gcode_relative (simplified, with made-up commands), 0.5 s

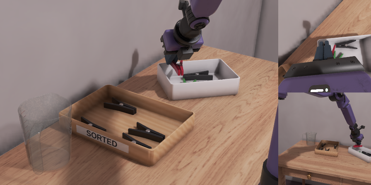R 745 -113 79, 65 -8 -75, -13 -99 0, 6. Camera -218 445 542, 80 -38 -46, -42 -91 2

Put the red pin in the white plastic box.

G91 G1 X1.1 Y-0.2 Z-34.8 A-0.6 B-2.9 C-1.1 S3.9
